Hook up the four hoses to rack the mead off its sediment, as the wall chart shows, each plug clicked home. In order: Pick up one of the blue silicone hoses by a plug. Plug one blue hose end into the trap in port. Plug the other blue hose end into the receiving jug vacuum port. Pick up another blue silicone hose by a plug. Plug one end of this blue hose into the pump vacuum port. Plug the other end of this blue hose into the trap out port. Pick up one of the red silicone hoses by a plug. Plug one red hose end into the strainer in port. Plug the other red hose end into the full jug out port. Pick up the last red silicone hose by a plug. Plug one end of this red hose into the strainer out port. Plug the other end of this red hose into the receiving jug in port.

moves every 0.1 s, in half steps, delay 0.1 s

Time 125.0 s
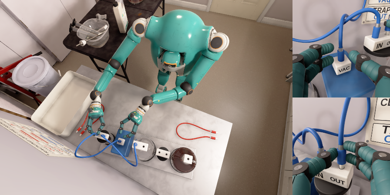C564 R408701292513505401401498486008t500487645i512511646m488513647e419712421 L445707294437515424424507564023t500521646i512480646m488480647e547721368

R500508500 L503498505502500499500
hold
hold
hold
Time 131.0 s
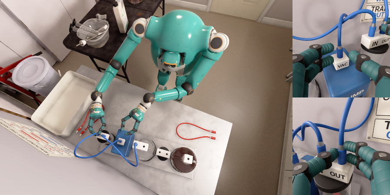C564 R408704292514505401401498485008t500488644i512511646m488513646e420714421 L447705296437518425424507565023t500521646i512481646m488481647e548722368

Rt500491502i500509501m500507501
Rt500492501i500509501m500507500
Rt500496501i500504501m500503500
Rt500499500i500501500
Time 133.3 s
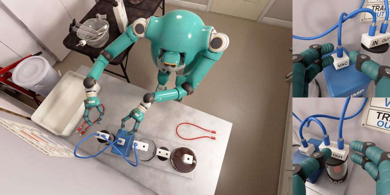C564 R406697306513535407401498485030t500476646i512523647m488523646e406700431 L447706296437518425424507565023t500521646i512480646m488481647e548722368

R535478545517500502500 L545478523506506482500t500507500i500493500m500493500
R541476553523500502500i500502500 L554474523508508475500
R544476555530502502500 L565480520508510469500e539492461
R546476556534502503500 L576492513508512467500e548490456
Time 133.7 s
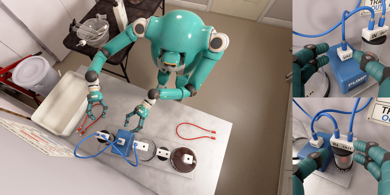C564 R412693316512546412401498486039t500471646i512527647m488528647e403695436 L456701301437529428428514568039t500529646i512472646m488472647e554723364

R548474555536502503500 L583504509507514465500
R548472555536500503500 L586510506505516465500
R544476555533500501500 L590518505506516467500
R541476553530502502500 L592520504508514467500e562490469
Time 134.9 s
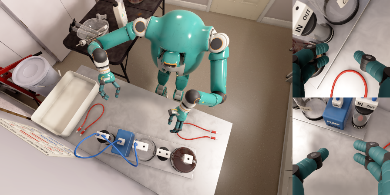C564 R431683341506581441401500489040t500471646i512528647m488528647e398675432 L517713301457580457480538590040t500529646i512472646m488472647e595716347

L599518474512516474500e596432479
L600518477514514474500e591428486
L600514479516512475500e578436496
L601514483517512477500e569438502
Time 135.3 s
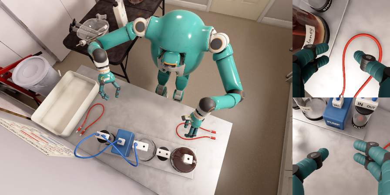C564 R432683341506581441401500489040t500471646i512528647m488528647e398675432 L540718295471591469498532595040t500529646i512472646m488472647e615702343

L604512485517512479500e562442506
L604510485517512479500e552450507
L600512486517510479500e545446507
L598516486518508481500e536454509
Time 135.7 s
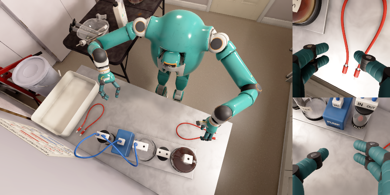C564 R431683341506581441401500489040t500471646i512528647m488528647e398675432 L563721292484597483511519598040t500529646i512472646m488472647e629690345

L582526488516508483500e519478507
L557548495517508485500e505500503
L532554498513506488500
L514546498506504492500
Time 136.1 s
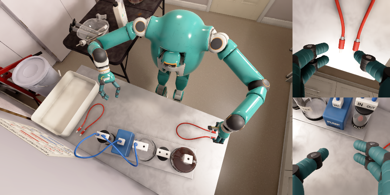C564 R432684341506581442401500489040t500471646i512528647m488528647e398675432 L582728290497600497519504598040t500529646i512472646m488472647e634684346

L502530499503502495500
L498514501
hold
L500500500
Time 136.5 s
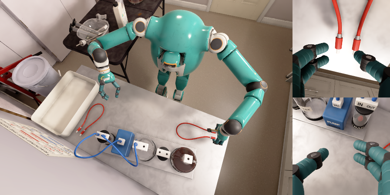C564 R431683341506581441401499489040t500471646i512528647m488528647e398675432 L583735290501600500521500598040t500529646i512472646m488472647e632686346

Lt500499500i500501500m500501500
L498512499501504502500t500495500i500505500m500505500
L491530496502508506500
L491540496502508506500t500495500i500505500m500505500
L493542498499506504500t500493498i500505499m500505499
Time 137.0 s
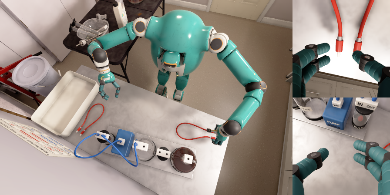C564 R431683341506581441401500489040t500471646i512528647m488528647e398675432 L582738290499600501524500597034t500526646i512475646m488475647e632688346

L496536499499504502500t500481493i500514496m500514496
L498528499t500500501i500501500m500501500
L498518501t500505502m500497501
hold
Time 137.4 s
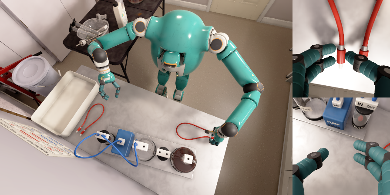C564 R431683341506581441401500489040t500471646i512528647m488528647e398675432 L581746289497600500527501596012t500513642i512485644m488485645e631692347

Li500496501m500496501
L500500500
hold
L500502500
L500504500
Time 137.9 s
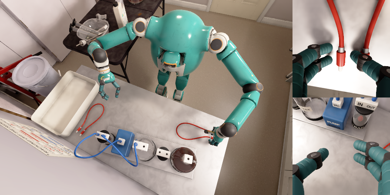C564 R431683341506581441401500489040t500471646i512528647m488528647e398675432 L581747289497600500527501596028t500523646i512478646m488478647e631692347

L500506500
L500508500t500499500i500501500m500501500
Lt500494500i500505500m500505500
hold
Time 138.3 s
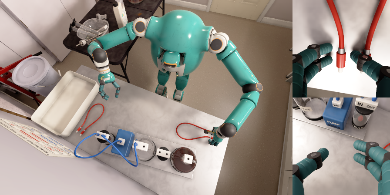C564 R431683341506581441401500489040t500471646i512528647m488528647e398675432 L581748289497600500527501596028t500523646i512478646m488478647e631692347

L500506500m500505500
Lt500494500i500505500m500505500
Lt500494500i500505500m500505500
Lm500505500
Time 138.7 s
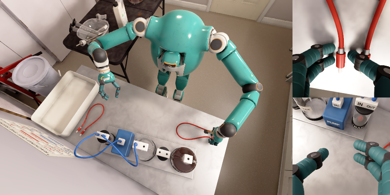C564 R431683341506581441401500489040t500471646i512528647m488528647e398675432 L581748290497600500527500596016t500517646i512484646m488484647e631692347

Lt500494500i500505500m500505500
Lt500499500i500505500m500500499
Li500505500m500500499
Lt500492497i500504498m500506498
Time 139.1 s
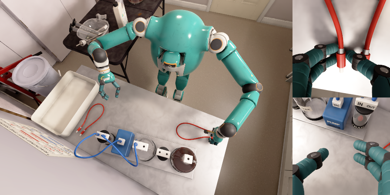C564 R431683341506581441401500489040t500471646i512528647m488528647e398675432 L581748290497600500527500596011t500515646i512487647m488486647e631692347

Lt500484493i500510495m500513496
Lt500477489i500515493m500518494
L501504498t500477489i500516493m500518493
hold
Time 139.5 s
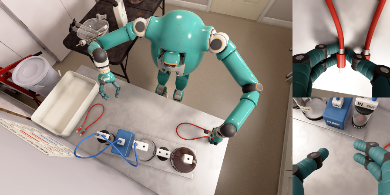C564 R431683341506581441401500489040t500471646i512528647m488528647e398675432 L581748290497600501527500596009t500514645i512489646m488487646e631693347

L500504500
hold
hold
R500500500 L492478502501500502500
L483456507497498505500
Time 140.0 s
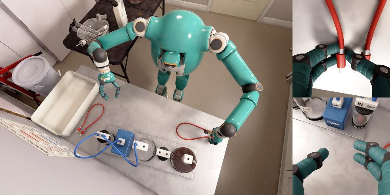C564 R431683341506581441401500489040t500471646i512528647m488528647e398675432 L581748290497600501527500596008t500513645i512489646m488487647e631693347

L471436508490494509500
L460430513487490514500
L452420513484488519500
L448416514480488520500
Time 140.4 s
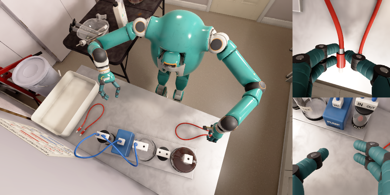C564 R431683341506581441401499489040t500471646i512528647m488528647e398675432 L573733291489599492521510597008t500513645i512489646m488487647e633689347

L446414516479486522500
L446414516481486522500
L447412518481486522500
L447412518481486524500
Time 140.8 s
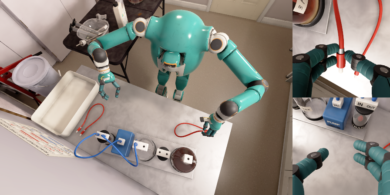C564 R431683341506581441401500489040t500471646i512528647m488528647e398675432 L559711295473592473506529595008t500513645i512489646m488487647e634686347

L449412518481488524500
L451412517481488524500
L455410516482488526500
L457408516484490525500
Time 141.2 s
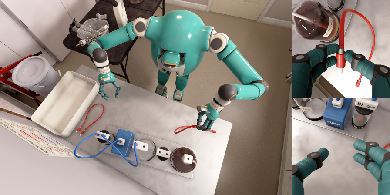C564 R431683341506581441401500489040t500471646i512528647m488528647e398675432 L549693298462583459492541591008t500513645i512489646m488487647e632684345

L457408518484490527500
L458410520484490527500
L456412522486492526500
L455412525489494528500
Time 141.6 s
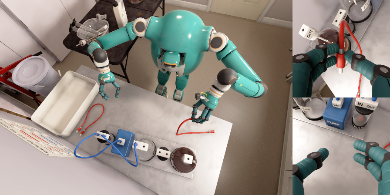C564 R431683341506581441401499489040t500471646i512528647m488528647e398675432 L538669303449567446474548584008t500513645i512489646m488487647e625679339

L451414527493496527500
L448416530495496526500
L445420533495498528500
L445420533499500527500
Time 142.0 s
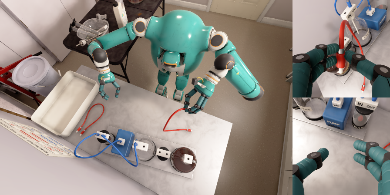C564 R431683341506581441401499489040t500471646i512528647m488528647e398675432 L528652309440554442463546581008t500513645i512489646m488487647e617674334

L449418534503502526500
L451416534505502526500
L454416535509502525500
L455414535512504522500
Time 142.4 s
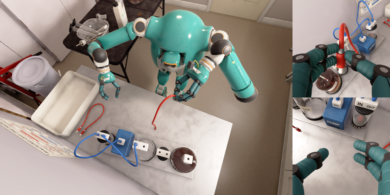C564 R431683341506581441401499489040t500471646i512528647m488528647e398675432 L517633317430543444456536582008t500513645i512489646m488487647e604666329

L457412534514504521500
L459410534516504521500
L461412533519506518500e455430504
L465416532521506515500e472426510
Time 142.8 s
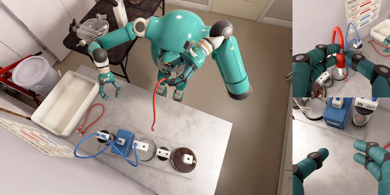C564 R431683341506581441401499489040t500471646i512528647m488528647e398675432 L507613325422538451455519587008t500513645i512489646m488487647e590653327

L471422531520506513500e470436512
L474432526517506510500
L474452519512504507500
L477466514506502507500
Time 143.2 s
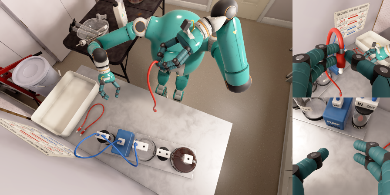C564 R431683341506581441401499489040t500471646i512528647m488528647e398675432 L500597331417538460458502591008t500513645i512489646m488487647e583639330

L488480507
L497494503
hold
hold
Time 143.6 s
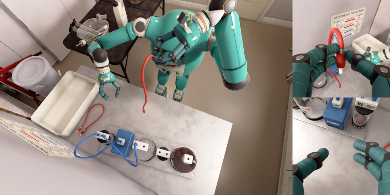C564 R431683341506581441401500489040t500471646i512528647m488528647e398675432 L498594333416537461458500591008t500513645i512489646m488487647e579635331

hold
hold
hold
hold
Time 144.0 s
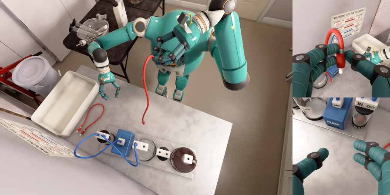C564 R431683341506581441401500489040t500471646i512528647m488528647e398675432 L498594333416537461458500591008t500513645i512489646m488487647e579635331

hold
hold
hold
hold
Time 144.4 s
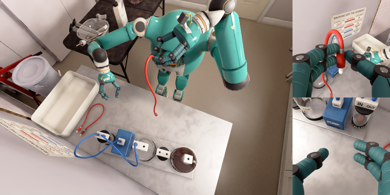C564 R431683341506581441401500489040t500471646i512528647m488528647e398675432 L498594333416537461458500591008t500513645i512489646m488487647e579635331

hold
hold
hold
hold
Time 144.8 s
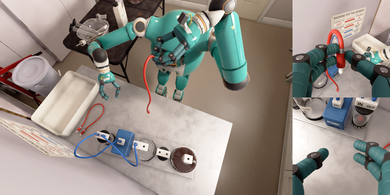C564 R431683341506581441401500489040t500471646i512528647m488528647e398675432 L498594333416537461458500591008t500513645i512489646m488487647e579635331

hold
hold
hold
hold
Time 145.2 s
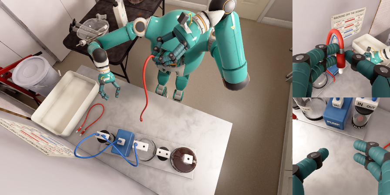C564 R431683341506581441401500489040t500471646i512528647m488528647e398675432 L498594333416537461458500591008t500513645i512489646m488487647e579635331

hold
hold
hold
hold
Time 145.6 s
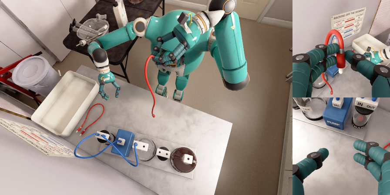C564 R431683341506581441401500489040t500471646i512528647m488528647e398675432 L498594333416537461458500591008t500513645i512489646m488487647e579635331

hold
hold
hold
hold
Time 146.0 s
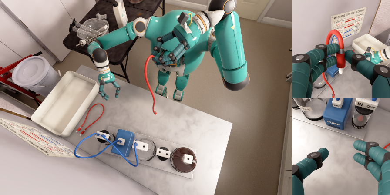C564 R431683341506581441401500489040t500471646i512528647m488528647e398675432 L498594333416537461458500591008t500513645i512489646m488487647e579635331

hold
hold
hold
hold
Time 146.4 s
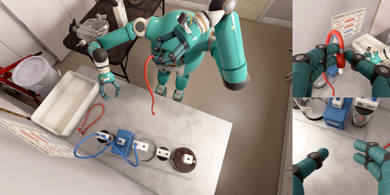C564 R431683341506581441401500489040t500471646i512528647m488528647e398675432 L498594333416537461458500591008t500513645i512489646m488487647e579635331

hold
hold
hold
hold
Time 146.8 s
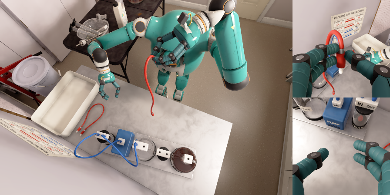C564 R431683341506581441401500489040t500471646i512528647m488528647e398675432 L498594333416537461458500591008t500513645i512489646m488487647e579635331

hold
hold
hold
hold
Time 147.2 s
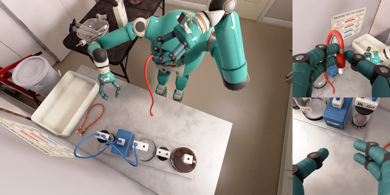C564 R431683341506581441401500489040t500471646i512528647m488528647e398675432 L498594333416537461458500591008t500513645i512489646m488487647e579635331

hold
hold
hold
hold
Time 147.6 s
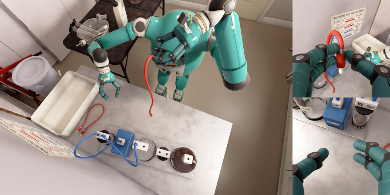C564 R431683341506581441401500489040t500471646i512528647m488528647e398675432 L498594333416537461458500591008t500513645i512489646m488487647e579635331

hold
hold
hold
hold
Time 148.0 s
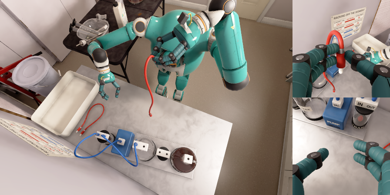C564 R431683341506581441401500489040t500471646i512528647m488528647e398675432 L498594333416537461458500591008t500513645i512489646m488487647e579635331

hold
hold
hold
hold
hold
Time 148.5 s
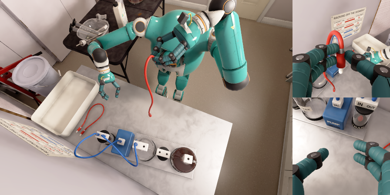C564 R431683341506581441401500489040t500471646i512528647m488528647e398675432 L498594333416537461458500591008t500513645i512489646m488487647e579635331

hold
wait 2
R516508491495496503500t500498500i500503500m500503500
R532518481490494509500
R537530476485492514500t500498500
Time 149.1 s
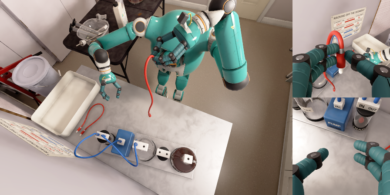C564 R434685340506579439401497487041t500470646i512529647m488529647e398675431 L498594333416537461458500591008t500513645i512489646m488487647e579635331

R542534472482490517500m500501500
R558538470477492514500
R575536472472496510500
R586530481469502500500
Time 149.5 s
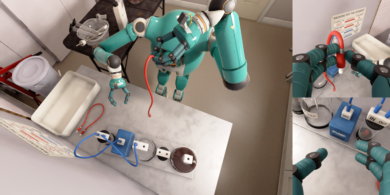C564 R445692333501569428403484482044t500469646i512530647m488531647e401682427 L498594333416537461458500591008t500513645i512489646m488487647e579635331

R591520490469508492500
R584510498471512485500
R578504504474516482500
R572502508478518481500
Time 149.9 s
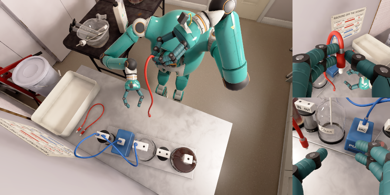C564 R467695332500550413401490494045t500469646i512530647m488531647e412701419 L498594333416537461458500591008t500513645i512489646m488487647e579635331

R569500509480520480500
R562500508478522481500e564552462
R560504507479522483500e577560471
R555510506478522487500e592574488
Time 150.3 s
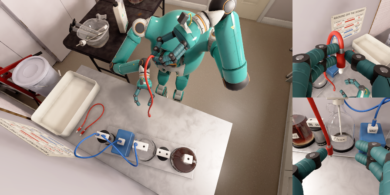C564 R479695333494538408400503508045t500469646i512530647m488531647e422710413 L498594333416537461458500591008t500513645i512489646m488487647e579635331

R549518504476522494500e591576509
R529534500474518503500e566568536
R510544497473514509500e536558559
R499548496475508513500e520548567
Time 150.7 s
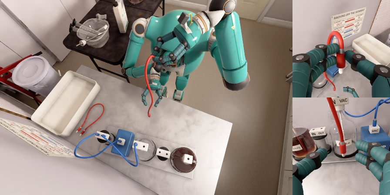C564 R488700333481520404403509521045t500469646i512530647m488531647e440726415 L498594332416537461458500591008t500513645i512489646m488487647e579636331

R498546492478502512500e513538565
R496540485486500508500e518530553
R495530481491502505500e522522536
R494516487494502502500e515512519
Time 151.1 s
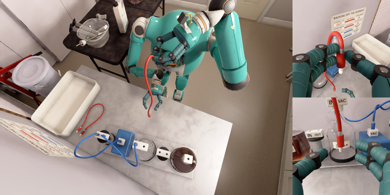C564 R488710330477505403403505523045t500469646i512530647m488531647e446736430 L498594333416537461458500591008t500513645i512489646m488487647e579635331

hold
R500500500
R500500500
hold
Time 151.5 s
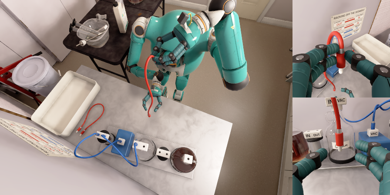C564 R487710330477504403403505523045t500469646i512530647m488531647e447737430 L498594333416537461458500591008t500513645i512489646m488487647e579635331

hold
hold
R498490484496500499500t500505500i500495500m500495500
R496482470494500500500e515500486
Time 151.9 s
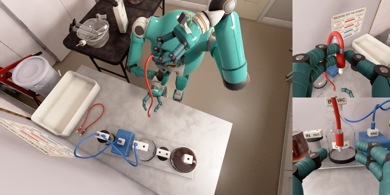C564 R487710329477503403403505523044t500469646i512530647m488530647e447737430 L498594333416537461458500591008t500513645i512489646m488487647e579636331

R495484464494500500500t500505500i500495500m500495500e524506489
R493492465t500506500i500495500m500495500e517502487
R492496471498500501500i500495500m500495500e504496484
R494496479t500503499i500498499m500498499
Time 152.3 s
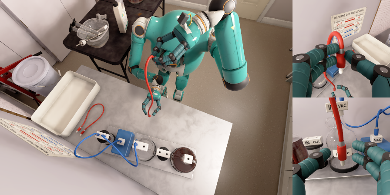C564 R486707322477500403403507523032t500475646i512524647m488525647e450737427 L498594333416537461458500591008t500513645i512489646m488487647e579636331

R497500490t500510497i500492498m500493498
R499500498t500504499i500497500m500497500
Rt500509498i500493499m500493499
Rt500501501i500497501m500498501
